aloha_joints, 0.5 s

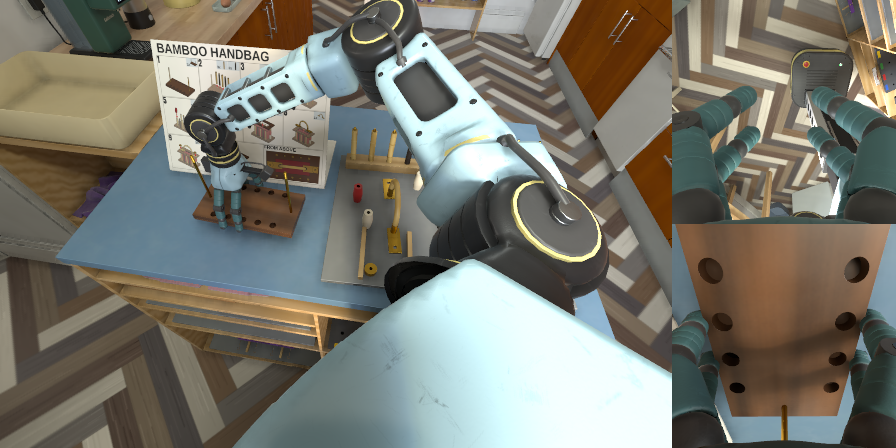R joints 101 40 -126 81 -76 63 98, 541 -260 46, 2 1 -100, -46 89 0, 111, tips 19 -63 132, 19 64 132, -19 63 132, -19 -64 132. L joints 155 67 -118 117 -54 109 -41, 342 278 370, 0 0 -100, 0 -100 0, 40, tips 19 28 131, 19 -28 131, -19 -28 131, -19 28 131. Torso joints 759. Base. Head -51 54. Camera 100 -58 569, 37 -45 -81, -77 -63 0
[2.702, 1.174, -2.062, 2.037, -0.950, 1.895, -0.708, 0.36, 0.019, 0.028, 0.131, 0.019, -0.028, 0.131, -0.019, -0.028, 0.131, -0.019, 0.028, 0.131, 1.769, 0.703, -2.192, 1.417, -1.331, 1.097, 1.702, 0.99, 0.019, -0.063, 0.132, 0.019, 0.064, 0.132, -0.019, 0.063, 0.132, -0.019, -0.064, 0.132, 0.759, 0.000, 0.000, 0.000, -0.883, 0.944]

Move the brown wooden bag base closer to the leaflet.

[2.703, 1.174, -2.062, 2.040, -0.951, 1.895, -0.706, 0.36, 0.019, 0.028, 0.131, 0.019, -0.028, 0.132, -0.019, -0.028, 0.132, -0.019, 0.028, 0.132, 1.749, 0.755, -2.203, 1.451, -1.357, 1.079, 1.648, 0.86, 0.019, -0.047, 0.136, 0.019, 0.039, 0.137, -0.019, 0.039, 0.137, -0.019, -0.039, 0.137, 0.759, 0.000, 0.000, 0.000, -0.882, 0.944]
